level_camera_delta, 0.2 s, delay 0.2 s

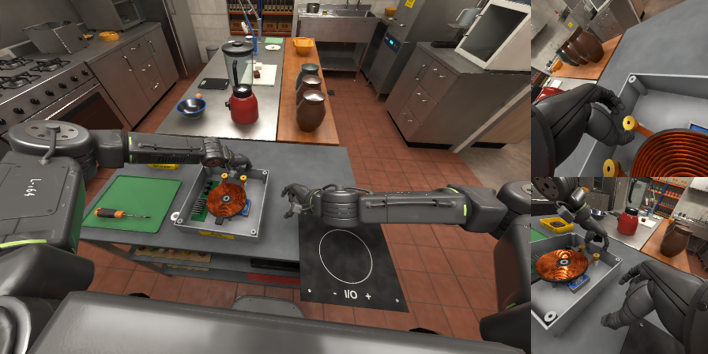R 59 475 269, -44 90 -2, -6 -1 100, 40, tips 12 3 105, 13 75 105, 5 36 62, -8 34 56, -17 33 50. L -90 540 441, -1 100 -2, -64 -2 -76, 37, tips 13 -14 104, 20 -63 105, 5 -64 106, -8 -34 55, -18 -33 50. Base. Head 6 51. Camera 628, 0 78 62, 100 0 0

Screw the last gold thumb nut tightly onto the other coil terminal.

R499500500500500500499t500501500i500500500m500500499r500500500l500500500 L500498504502397500501t500500500m500500500r500500500l500500500 B500500500
